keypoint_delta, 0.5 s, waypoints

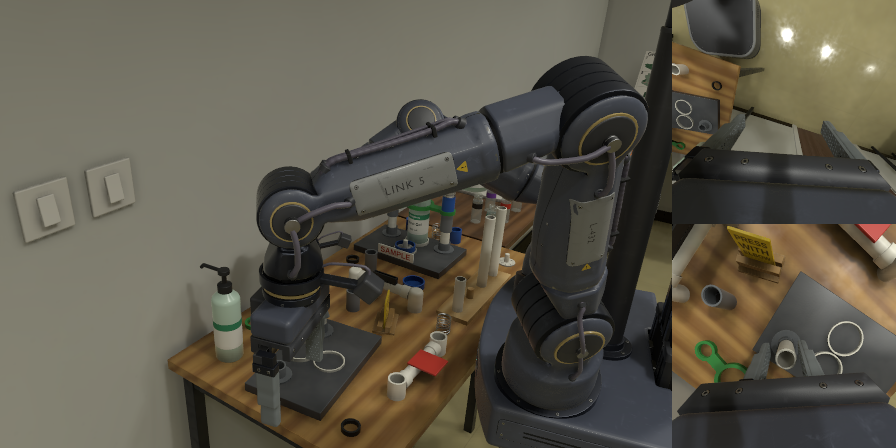R -20 709 1087, 26 97 4, 16 0 -99, 39. L -43 467 558, 0 100 0, -36 0 -93, 110. Base. Camera 791, 1 43 90, 100 -1 0

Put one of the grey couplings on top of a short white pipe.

R489457500499500510503500490 L500500500 B500500500
